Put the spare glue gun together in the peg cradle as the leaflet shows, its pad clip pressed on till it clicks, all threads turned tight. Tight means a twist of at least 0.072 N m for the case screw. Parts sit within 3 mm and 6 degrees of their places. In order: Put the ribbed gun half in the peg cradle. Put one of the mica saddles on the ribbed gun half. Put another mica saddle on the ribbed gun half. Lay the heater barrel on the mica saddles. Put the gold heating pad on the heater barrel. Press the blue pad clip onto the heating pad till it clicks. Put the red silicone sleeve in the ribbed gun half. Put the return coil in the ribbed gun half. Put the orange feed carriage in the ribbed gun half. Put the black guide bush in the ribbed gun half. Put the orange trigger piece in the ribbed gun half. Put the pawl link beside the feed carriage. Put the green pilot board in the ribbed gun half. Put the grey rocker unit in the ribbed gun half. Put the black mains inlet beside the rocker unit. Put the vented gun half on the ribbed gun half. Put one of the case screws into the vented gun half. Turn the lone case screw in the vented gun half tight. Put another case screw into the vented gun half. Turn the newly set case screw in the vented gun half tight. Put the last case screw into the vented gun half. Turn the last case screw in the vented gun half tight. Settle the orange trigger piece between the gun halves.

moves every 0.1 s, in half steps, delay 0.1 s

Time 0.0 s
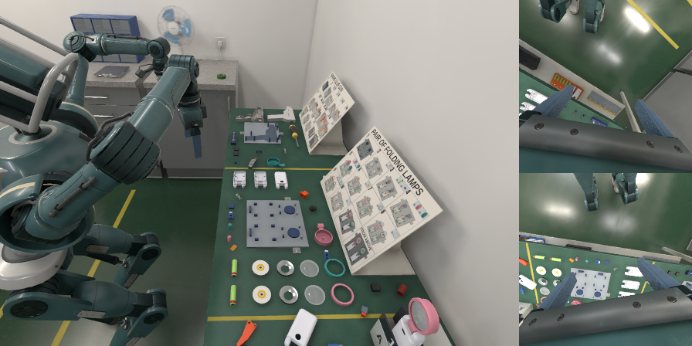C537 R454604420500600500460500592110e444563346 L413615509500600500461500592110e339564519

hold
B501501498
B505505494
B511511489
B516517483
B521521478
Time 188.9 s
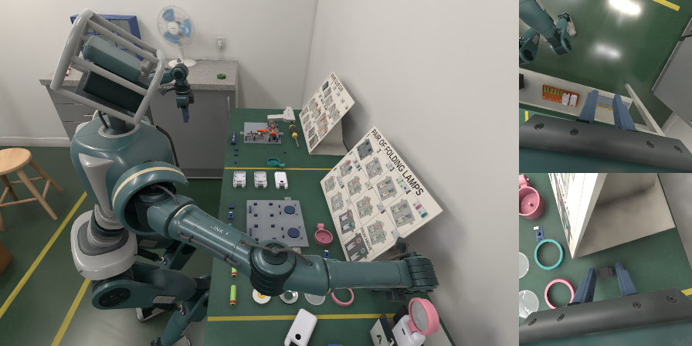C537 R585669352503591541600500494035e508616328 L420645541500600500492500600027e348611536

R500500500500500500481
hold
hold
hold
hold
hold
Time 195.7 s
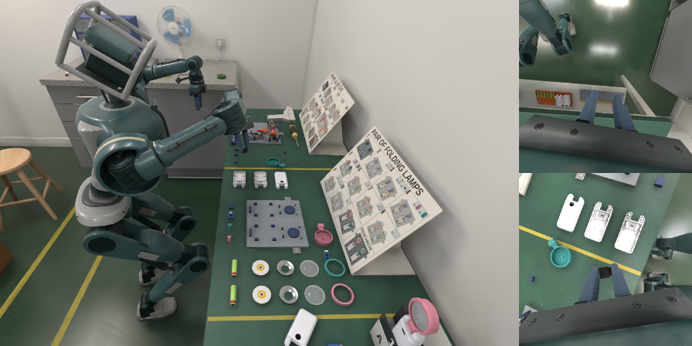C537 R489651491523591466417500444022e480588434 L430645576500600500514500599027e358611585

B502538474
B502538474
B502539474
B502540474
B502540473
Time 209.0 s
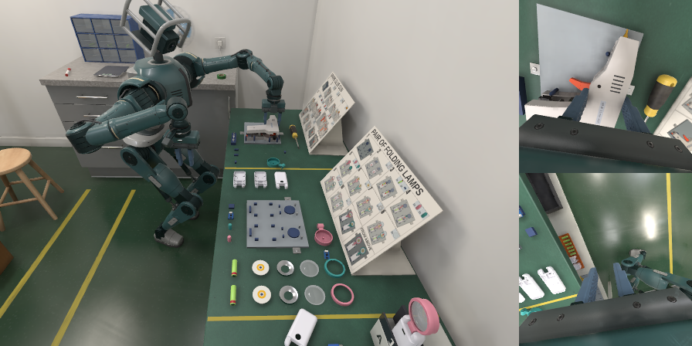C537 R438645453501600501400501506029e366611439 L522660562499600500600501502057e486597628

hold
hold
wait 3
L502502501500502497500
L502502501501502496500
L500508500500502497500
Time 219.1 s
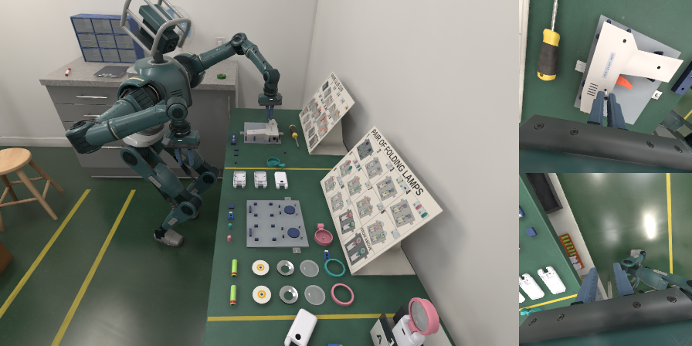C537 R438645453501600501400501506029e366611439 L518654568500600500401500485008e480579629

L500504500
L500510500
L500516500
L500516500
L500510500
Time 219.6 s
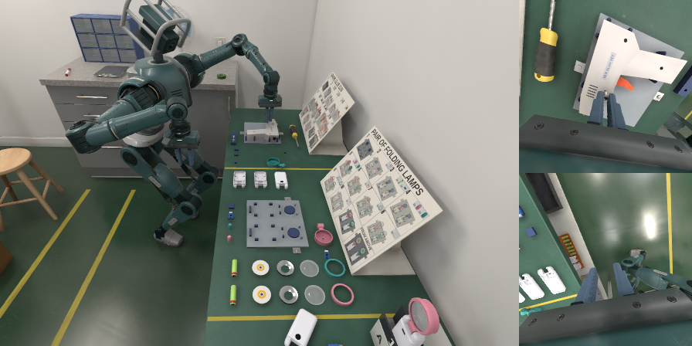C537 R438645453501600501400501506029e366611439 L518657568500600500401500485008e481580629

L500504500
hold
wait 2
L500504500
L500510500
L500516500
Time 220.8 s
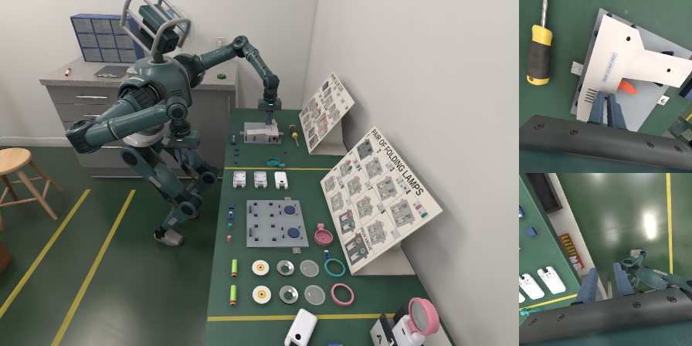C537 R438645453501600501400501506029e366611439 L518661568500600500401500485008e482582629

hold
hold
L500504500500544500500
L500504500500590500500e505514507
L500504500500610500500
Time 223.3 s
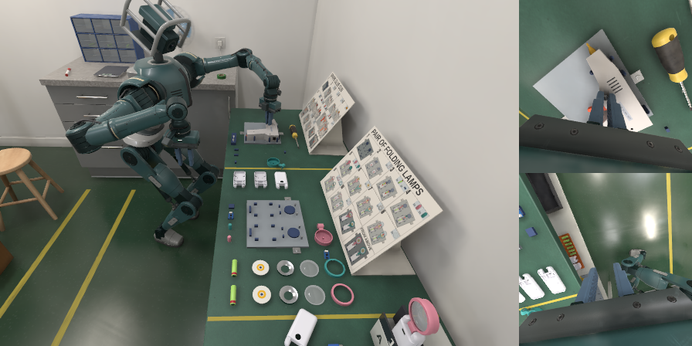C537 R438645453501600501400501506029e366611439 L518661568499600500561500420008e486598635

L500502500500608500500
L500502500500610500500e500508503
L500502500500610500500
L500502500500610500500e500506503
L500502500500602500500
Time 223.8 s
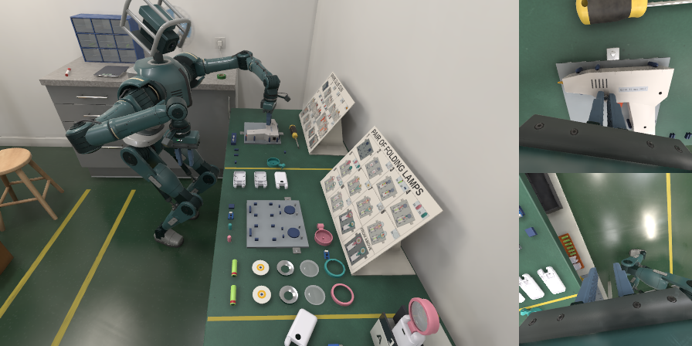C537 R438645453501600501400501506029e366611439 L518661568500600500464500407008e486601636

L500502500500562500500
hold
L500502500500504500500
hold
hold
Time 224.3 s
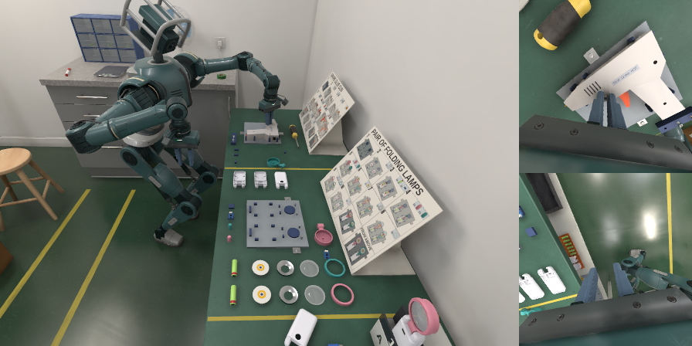C537 R438645453501600501400501506029e366611439 L518661568500600500424500435008e487602636

L500502500499498502507
hold
hold
hold
L500498500500492500500
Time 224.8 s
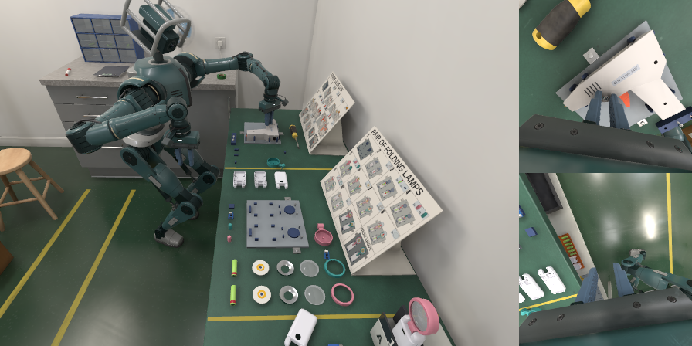C537 R438645453501600501400501506029e366611439 L518662568499600500424499435015e487602636

L500498500501456498500e498490499
L500500500501414498500
L498500499500394500500
L500500500500392500500e498490499
L500500500500392500500
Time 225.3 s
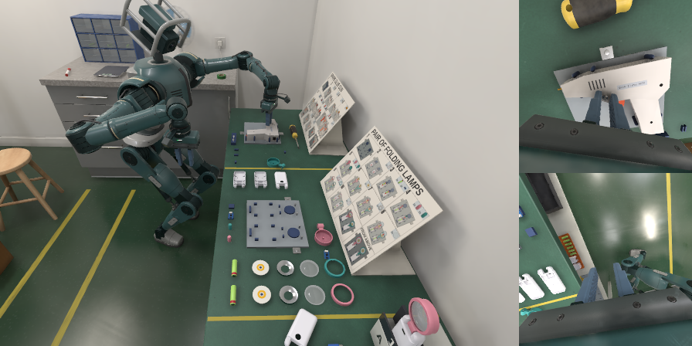C537 R438645453501600501400501506029e366611439 L518661568500600500468500405015e487601636

L500500500500392500500e497488500
L500502500500390500500
L500500500500390500500
L500498500500392500500e498486496
L500500500500390500500
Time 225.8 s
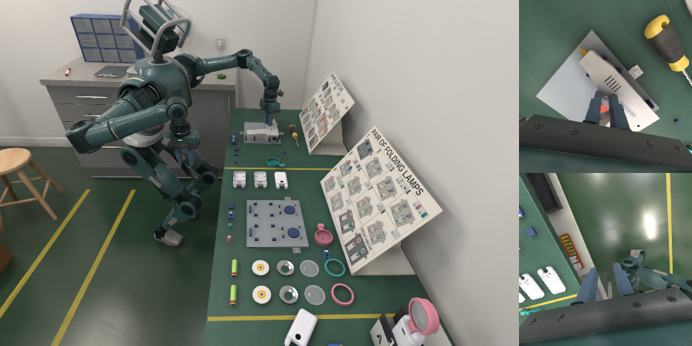C537 R438645453501600501400501506029e366611439 L518662568500600500564500423015e486599635

L500500500500392500500
L500500500500392500500e498488496
L500500500500392500500
L500500500500392500500
L502502501500390500500e497488497
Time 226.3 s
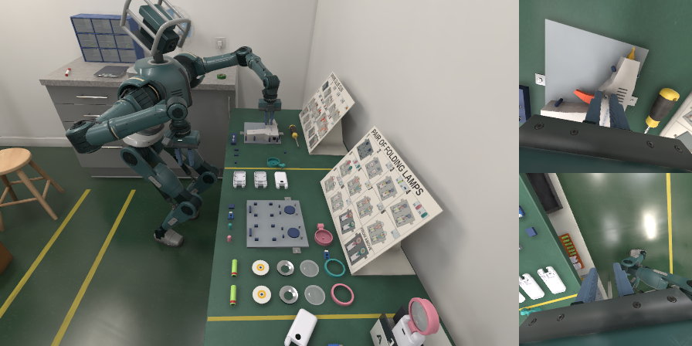C537 R438645453501600501400501506029e366611439 L518661568500600500599500514015e486595635

L500500500500392500500
L500498500500392500500e495484496
L500500500500390500500
L500500500500390500500e495484496
L500500500500392500500
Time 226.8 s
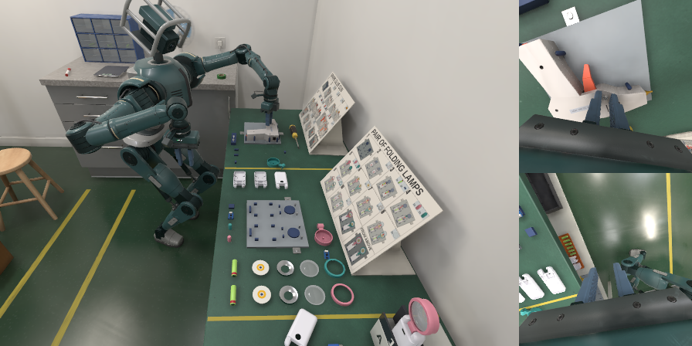C537 R438645453501600501400501506029e366612439 L518662568500600500539500592015e485592633

L500500500500392500500
L500500500500392500500e495486496
L500500500498390499500
L500500500498390499500e494478492
L500500500500392500500
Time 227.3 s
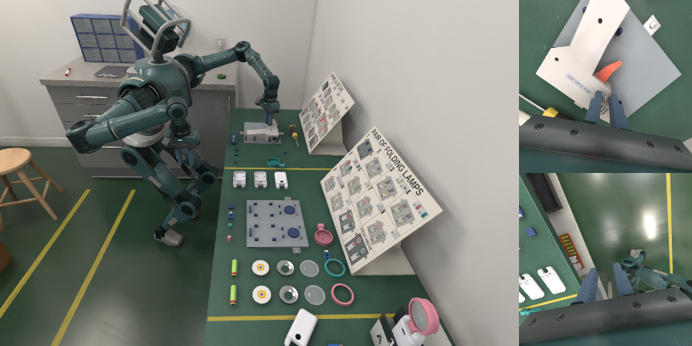C537 R438645453501600501400501506029e366611439 L518662568500600500442500581015e484588632

L500500500500390500500
L500500500500392500500e494482492
L500500500500400500500
L500500500500436500500
L500500500
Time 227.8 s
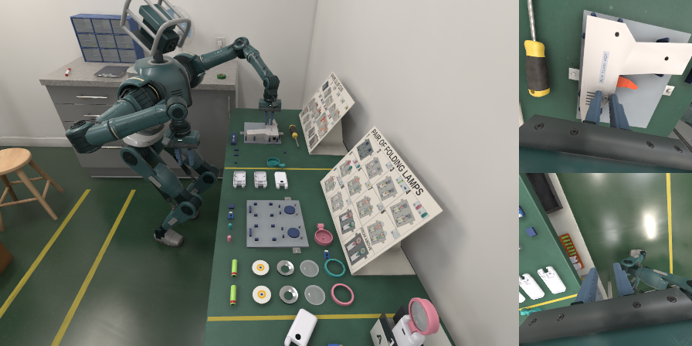C537 R438645453501600501400501506029e366611439 L518662568499600500400499495015e482583629

hold
L500500500500500500485
hold
hold
hold
hold
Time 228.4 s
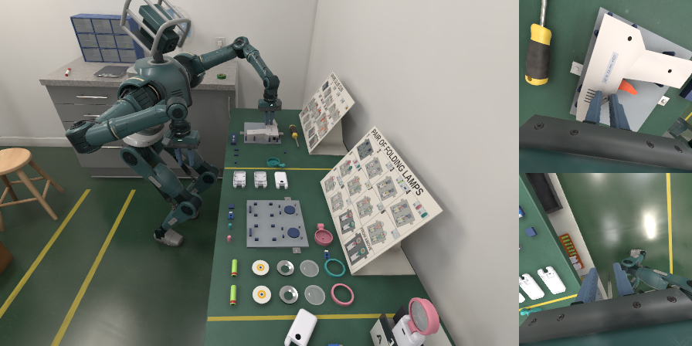C537 R438645453501600501400501506029e366611439 L518662568499600500401499485012e482583629

hold
L500500500500508500500
L500500500500546500500e500504503
L500500500500588500500
L500500500500608500500
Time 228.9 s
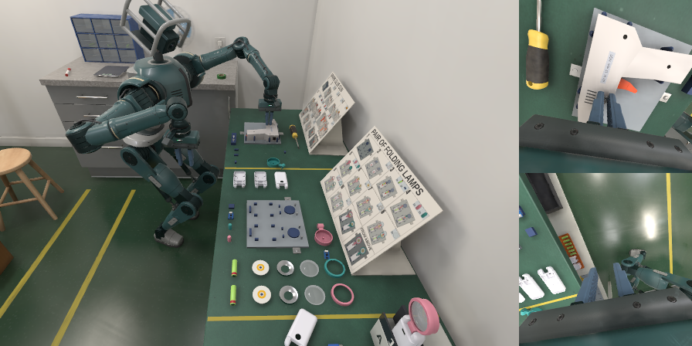C537 R438645453501600501400501506029e366611439 L518662568499600500400499499008e482584630

L500500500500610500500e505516509
L500500500500610500500
L500500500500612500500e505514507
L500500500500612500500
L500500500500610500500
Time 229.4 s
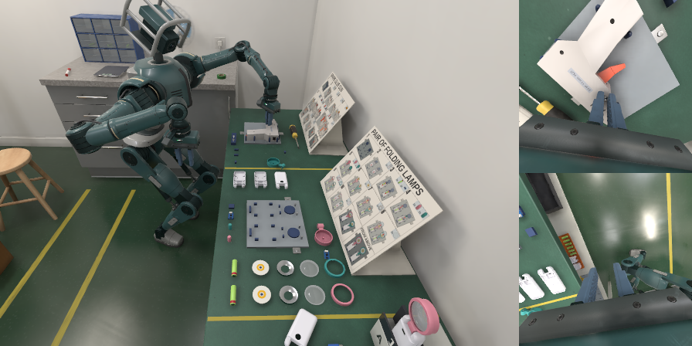C537 R438645453501600501400501506029e366611439 L518662568500600500448500585008e484588632

L500500500500610500500e503514505
L500500500500610500500
L500500500500612500500
L500500500500610500500e504512501
L500500500500610500500
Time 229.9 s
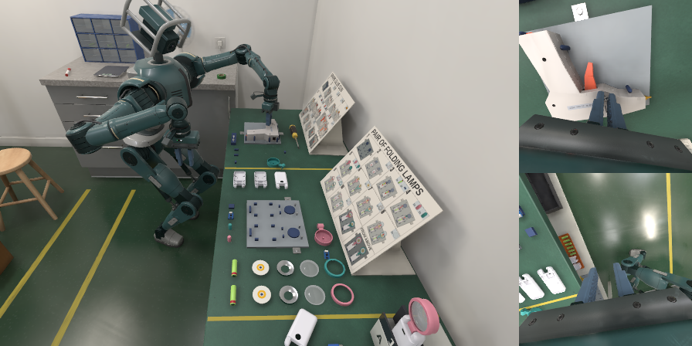C537 R438645453501600501400501506029e366612439 L518662568500600500547500588008e485593634

L500500500500612500500
L500500500500610500500e502510504
L500500500500610500500
L500500500500612500500
L500500500500610500500e502508501
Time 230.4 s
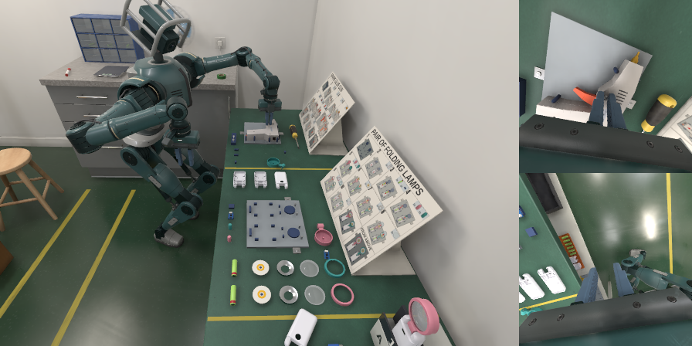C537 R438645453501600501400501506029e366611439 L518662568500600500600500504008e486596635

L500498500500610500500
L500498500500610500500
L500500500500610500500e502508501
L500500500500612500500
L500498500500612500500e500502500
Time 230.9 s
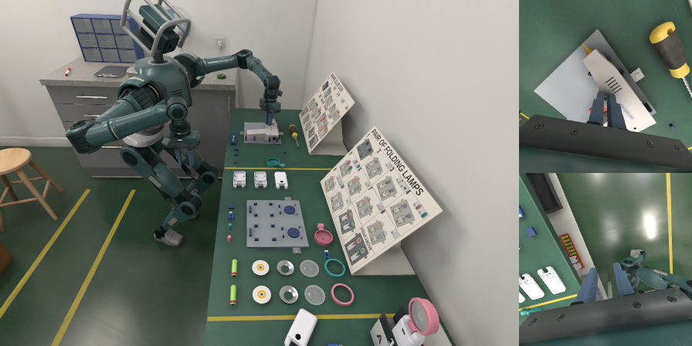C537 R438645453501600501400501506029e366611439 L518662568499600500555500416008e486599635

L500500500498610499500
L500498500498612499500
L500498500500612500500e500508503
L501498498500610500500
L500500500500602500500
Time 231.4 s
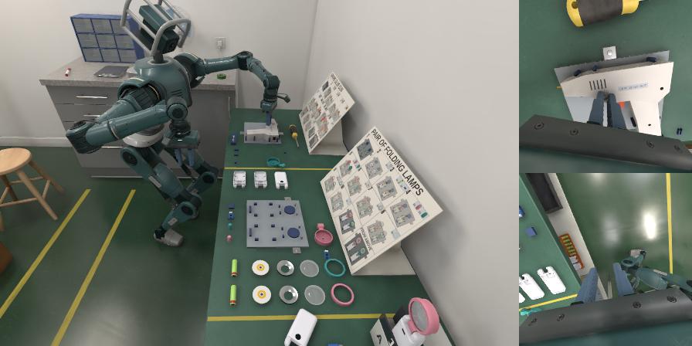C537 R438645453501600501400501506029e366611439 L518662568500600500455500411008e486601636

L500500500500564500500
L500500500500524500500e499496502
hold
hold
L500498500500500500510
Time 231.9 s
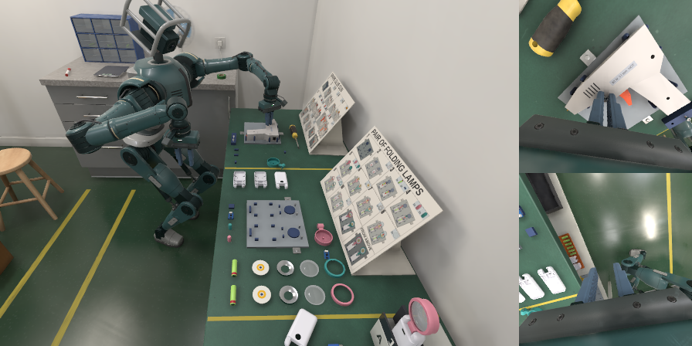C537 R438645453501600501400501506029e366611439 L518662568500600500418500443008e487602636

L500498500500500500507
hold
hold
L500502500500492500500
L500500500500452500500
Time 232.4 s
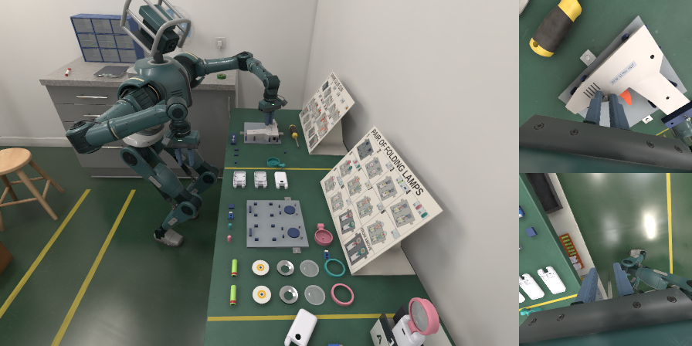C537 R438645453501600501400501506029e366611439 L518661568500600500417500443015e487602636

L500500500500412500500e500492497
L500500500500394500500
L500500500500390500500
L500500500500390500500e498490499
L500500500500388500500
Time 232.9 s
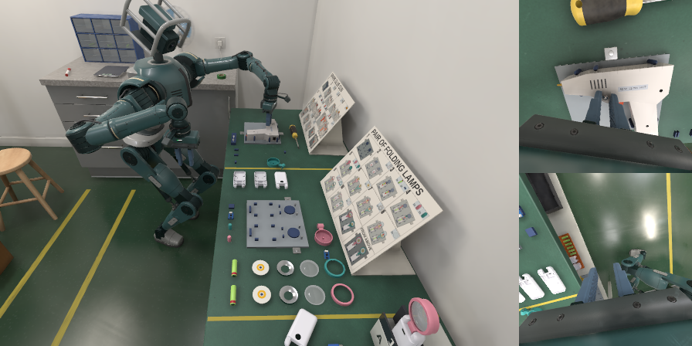C537 R438645453501600501400501506029e366611439 L518662568500600500478500402015e486601636

L498500499500388500500
L500502500500388500500e498492499
L500500500500390500500
L500498500500390500500e498486496
L500500500500390500500
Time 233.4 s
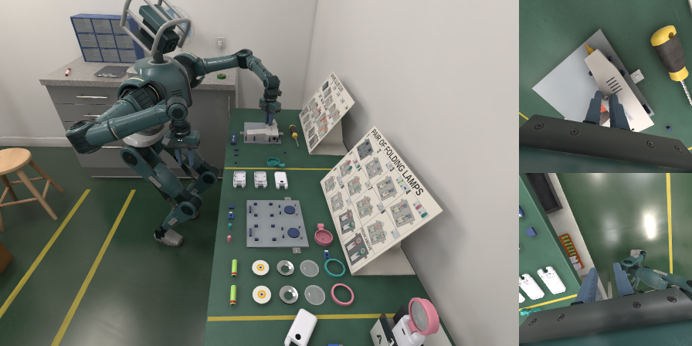C537 R438645453501600501400501506029e366611439 L518662568500600500574500432015e486599635

L500500500500388500500e498488496
L500500500500388500500
L500498500500390500500e497486497
L500500500499388502500
L500500500500388500500e498486493
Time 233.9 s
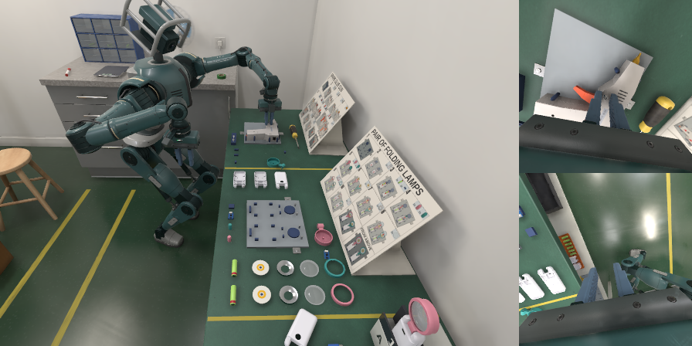C537 R438645453501600501400501506029e366611439 L518662568500600500596500529015e485595635

L500500500500388500500
L500500500500390500500
L499502502500390500500e497486495
L500500500500388500500
L500498500500390500500e495482493
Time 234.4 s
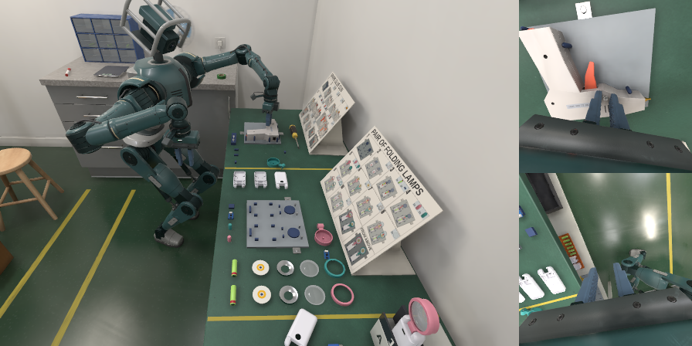C537 R438645453501600501400501506029e366611439 L518662568500600500523500597015e485592634

L500500500500390500500
L500500500500388500500e495482493
L500500500500388500500
L500500500500388500500
L500500500500390500500e494482492
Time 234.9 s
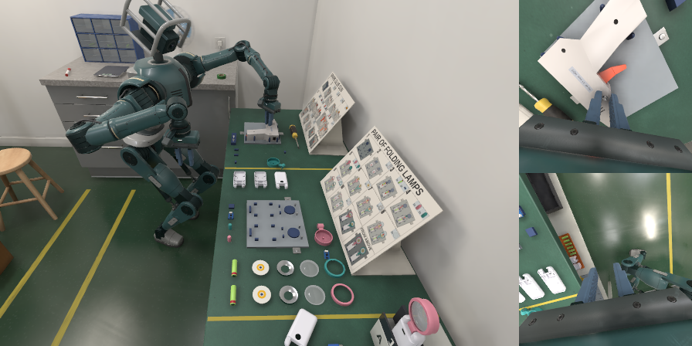C537 R438645453501600501400501506029e366611439 L518662568499600500428499569015e484588632

L500500500500390500500
L500500500498398499500e492478491
L500500500498436499500
L500498500500478500500
hold
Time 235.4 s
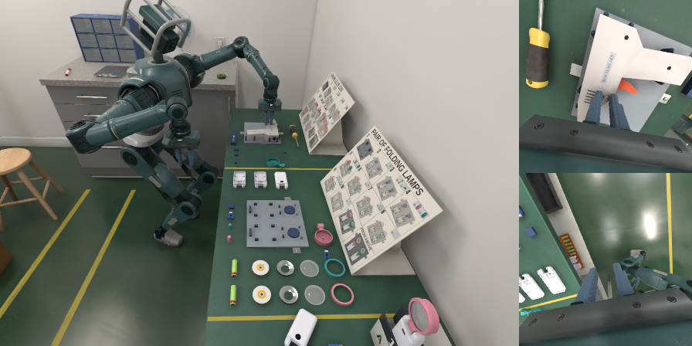C537 R438645453501600501400501506029e366611439 L518662568500600499401500487015e482583630

L500500500500500500485
hold
hold
hold
L500500500500508500500
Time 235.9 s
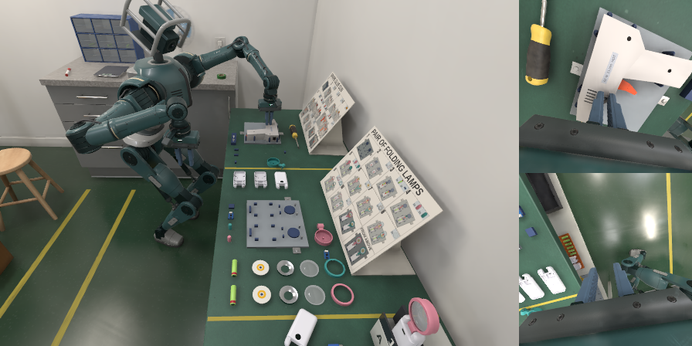C537 R438645453501600501400501506029e366611439 L518662568500600500401500485008e482583629

L500500500500546500500
L500500500500588500500
L500500500500606500500e506518508
L500500500500610500500
L500500500500610500500
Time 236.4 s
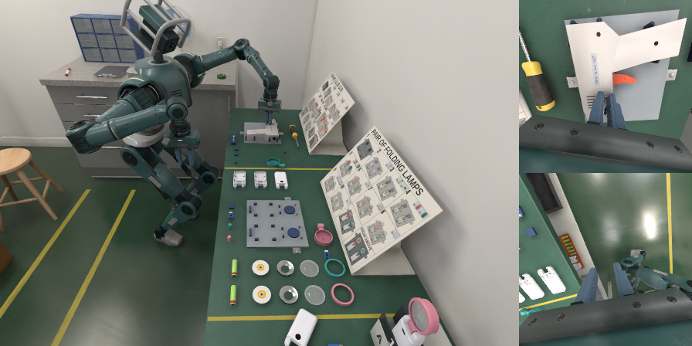C537 R438645453501600501400501506029e366611439 L518662568500600500408500538008e483586631

L500500500500612500500e505516507
L500500500500612500500
L500500500500610500500e505514504
L500500500500610500500
L500500500500612500500e503510503
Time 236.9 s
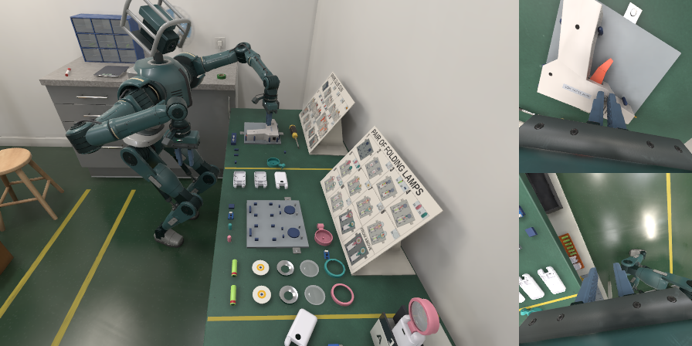C537 R438645453501600501400501506029e366611439 L518662568499600500486500599008e484591633

L500500500500612500500
L500500500500610500500
L500500500500612500500e504514501
L500500500500612500500
L500500500500610500500
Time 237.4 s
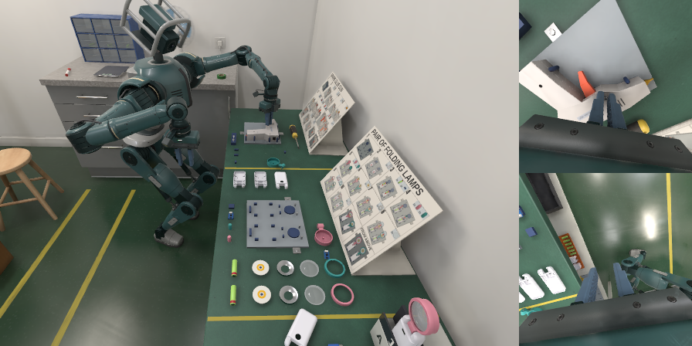C537 R438645453501600501400501506029e366611439 L518662568499600500579501561008e485594634

L500500500500610500500e503510500
L500500500500610500500
L500500500500610500500
L500500500500610500500e502508501
L500500500500612500500
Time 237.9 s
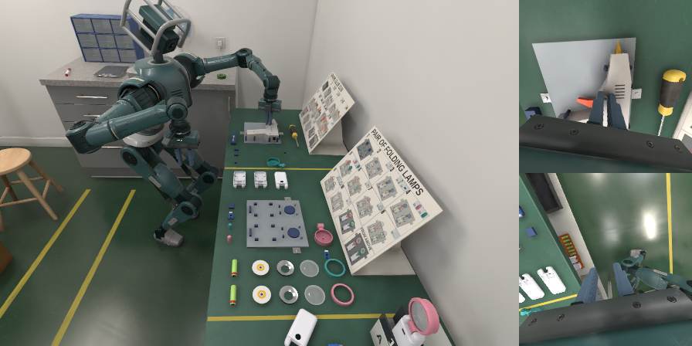C537 R438645453501600501400501506029e366611439 L518662568499600500593501464008e486598635

L500500500500612500500e502508501
L500500500500610500500
L500500500500610500500e500506503
L500500500500610500500
L500500500500610500500
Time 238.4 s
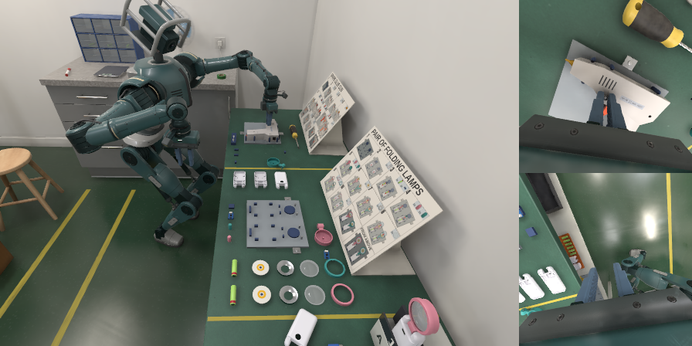C537 R438645453501600501400501506029e366611439 L518662568500600500516500401008e486600636

L500500500499610502500e500506503
L500498500499612502500
L500498500500604500500
L500500500500564500500
L500500500500524500500
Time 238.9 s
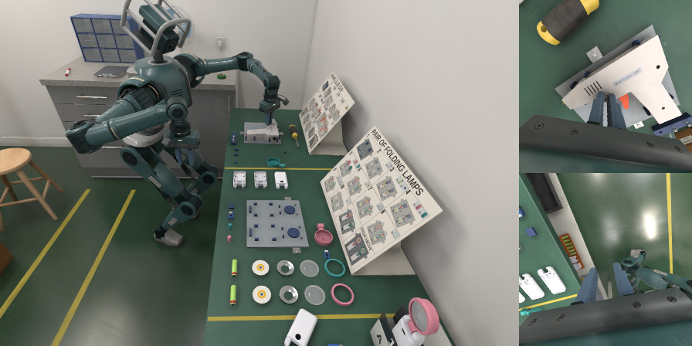C537 R438645453501600501400501506029e366611439 L518662568499600500424499435008e487603636

hold
hold
L500498500500500500510
L500498500500500500507
hold
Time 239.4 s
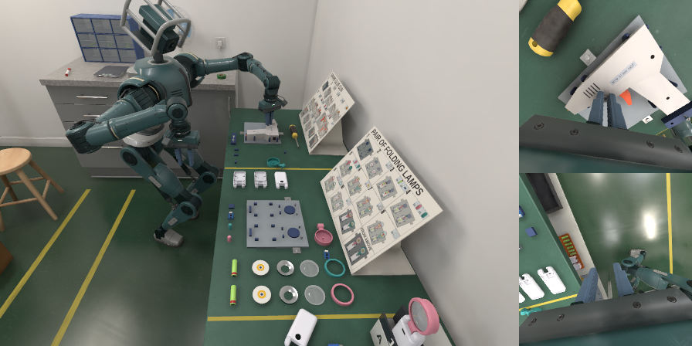C537 R438645453501600501400501506029e366611439 L518662568499600500418499443013e487603636

hold
L500500500500492500500e500492497
L500500500500454500500e498490499
L498500499500412500500
L498502499500392500500
